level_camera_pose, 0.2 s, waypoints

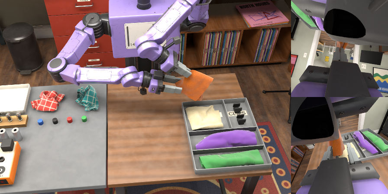R 114 998 1020, 97 24 -2, -2 0 -100, 46. L 146 929 1023, 77 64 -2, 2 1 100, 4. Base. Camera 1177, -2 72 69, 100 2 0
R528749505597524498498500400046 L537732506577564498502501600004 B500500500

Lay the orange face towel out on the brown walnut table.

R531751505599511498498500400046 L536733506585553498503500600004
